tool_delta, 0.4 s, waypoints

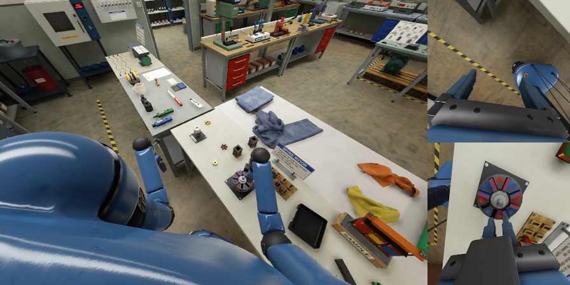R 198 733 331, 0 100 0, 37 0 93, 18. L -328 731 409, -2 100 6, 88 4 -47, 94. Base. Camera 862, 0 78 62, 100 0 0

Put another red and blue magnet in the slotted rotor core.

R400552501500501606500 L500500500 B500500500
